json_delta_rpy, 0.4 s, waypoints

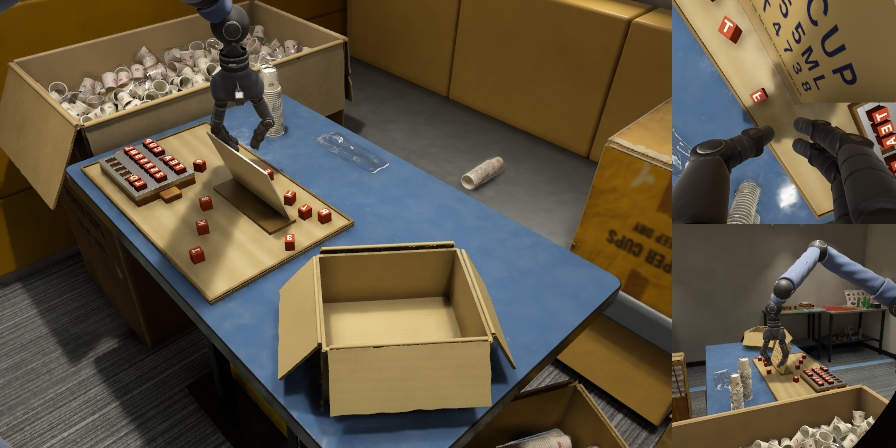R 644 -733 840, 1 0 -100, -30 95 0, 23, tips 0 -24 177, 15 21 178, -15 22 178. Base. Camera -432 -1117 1492, 77 13 -62, 16 -99 0

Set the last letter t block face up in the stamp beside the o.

{"arm": {"position": {"x": -33.0, "y": -66.2, "z": -1.1}, "rotation": {"roll": -0.3, "pitch": 0.6, "yaw": 33.7}, "thumb": {"thumb_x": 0.0, "thumb_y": -0.5, "thumb_z": 0.3}, "index": {"index_x": 0.0, "index_y": -0.2, "index_z": -0.3}, "middle": {"middle_x": 0.0, "middle_y": 0.1, "middle_z": -0.1}}}
